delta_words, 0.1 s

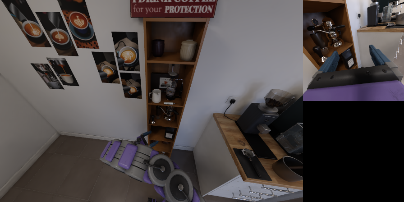R 16 734 444, 86 7 51, 51 -1 -86, 94. Base. Head 6 39. Camera 819, 0 63 78, 100 0 0

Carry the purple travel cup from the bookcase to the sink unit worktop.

R right 1 up 1 tipaway 0 B500500500
